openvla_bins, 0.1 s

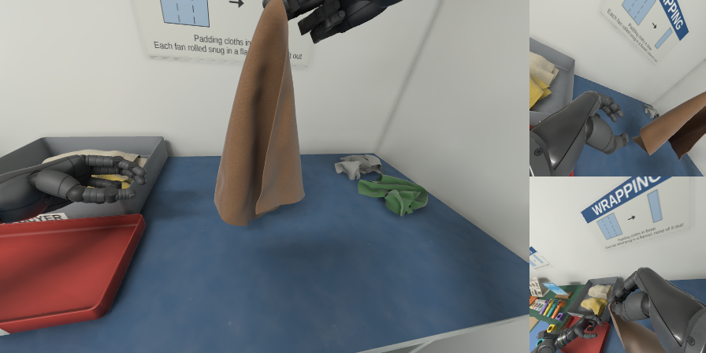R 15 -196 220, -90 43 10, -18 -55 81, 0, tips 14 39 125, 24 47 125, 7 49 125, -10 43 56, -22 42 51. L -215 12 302, 93 17 32, 17 56 -81, 30, tips 15 -24 124, 24 -70 125, 6 -69 126, -10 -40 66, -21 -39 60. Base. Head -10 12. Camera 1131, 7 -83 -55

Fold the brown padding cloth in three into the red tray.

128 128 128 128 128 128 0 128 128 128 128 128 128 128 128 128 128 128 128 128 128 128 128 128 128 128 128 128 79 128 128 128 128 128 128 128 128 128 128 128 128 128 128 128 128 128 128 128 128
